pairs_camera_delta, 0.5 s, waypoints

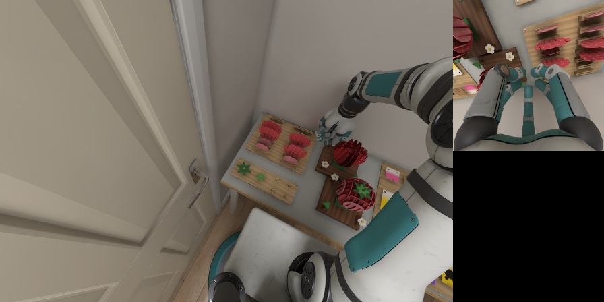R 391 -53 752, 1 50 86, 14 -86 50, 25, tips 0 -20 147, 19 -7 147, 12 16 147, -12 17 146, -20 -6 147. Base. Camera 831, 0 -50 -87

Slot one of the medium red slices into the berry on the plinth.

position x=-74 y=+5 z=+41 rotation rx=+0.1 ry=+10.2 rz=+17.9 grip=+1 thumb thumb_x=+0 thumb_y=+0 thumb_z=+0 index index_x=+1 index_y=+1 index_z=+0 middle middle_x=+0 middle_y=-1 middle_z=+0 ring ring_x=+0 ring_y=+0 ring_z=+1 little little_x=+0 little_y=+0 little_z=+0
